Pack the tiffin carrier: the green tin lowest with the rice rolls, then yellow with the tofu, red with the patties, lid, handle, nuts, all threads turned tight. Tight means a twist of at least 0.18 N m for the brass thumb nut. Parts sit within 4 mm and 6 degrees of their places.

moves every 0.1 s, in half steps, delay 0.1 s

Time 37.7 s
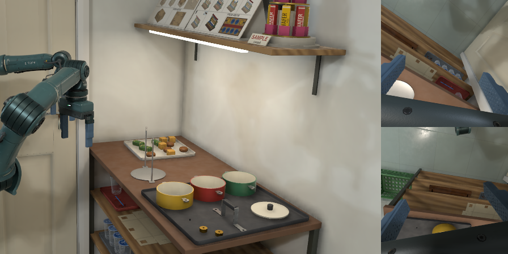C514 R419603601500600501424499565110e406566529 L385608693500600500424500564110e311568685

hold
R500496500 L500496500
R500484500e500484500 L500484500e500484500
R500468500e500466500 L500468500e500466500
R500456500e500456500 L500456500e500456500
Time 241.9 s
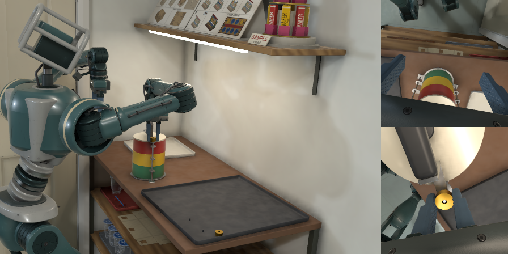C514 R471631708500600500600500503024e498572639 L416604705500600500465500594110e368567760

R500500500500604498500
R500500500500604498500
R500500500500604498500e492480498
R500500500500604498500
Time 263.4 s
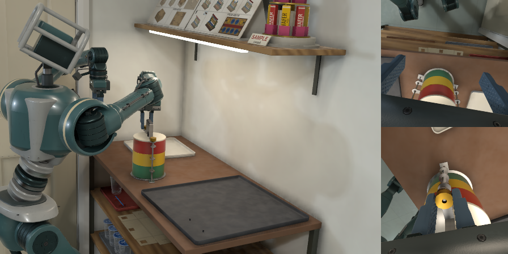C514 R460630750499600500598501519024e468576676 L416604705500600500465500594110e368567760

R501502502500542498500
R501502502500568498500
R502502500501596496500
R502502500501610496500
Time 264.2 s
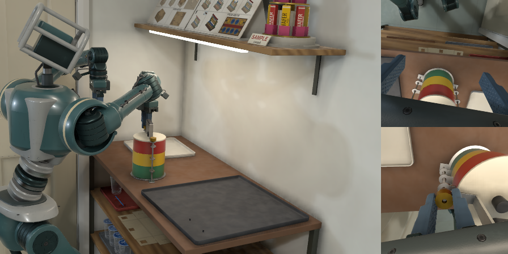C514 R460630750499600500541501409024e467573676 L416604705500600500465500594110e368567760

R504502501501614496500
R504502501500612498500
R504502499500612498500
R504502499501614496500
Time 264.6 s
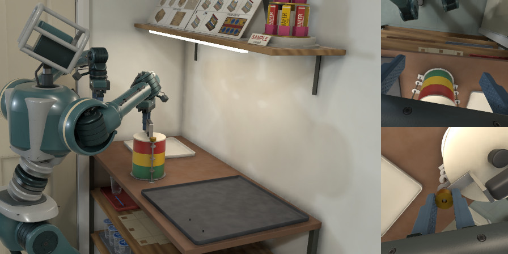C514 R460630750499600500460500408023e465571676 L416604705500600500465500594110e368567760

R504502499501608496510
R502502499501568496500
hold
hold
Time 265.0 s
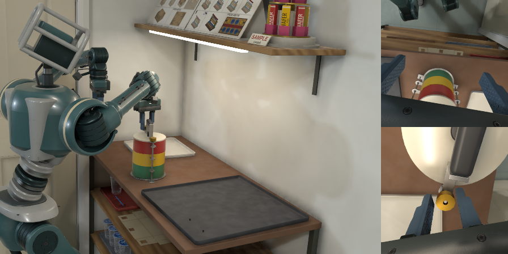C514 R461630750500600500420500440033e464570676 L416604705500600500465500594110e368567760

R500500500500492500500
R500500500500454502500
R500500500500412502500
R500500500500390502500
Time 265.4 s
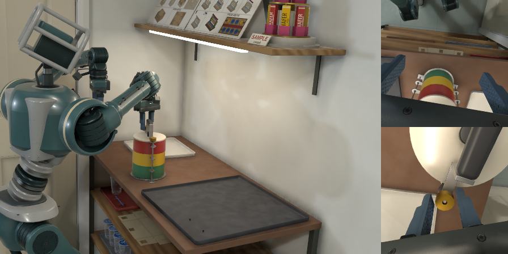C514 R461630750500600500444500417033e465571675 L416604705500600500465500594110e368567760

R500500500498388500500
R500500500498386500500
R500500502498388501500
R500500500498388501500e502506500
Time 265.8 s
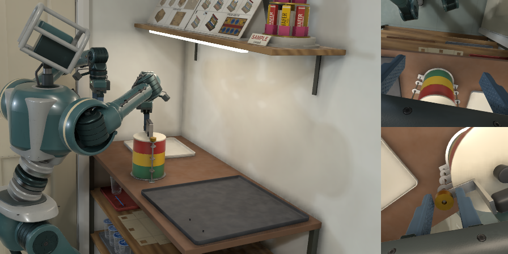C514 R461630750500600500524500403033e466573676 L416604705500600500465500594110e368567760

R500500500500388502500
R500500500500388502500
R500502500498386501500
R500500500498388501500
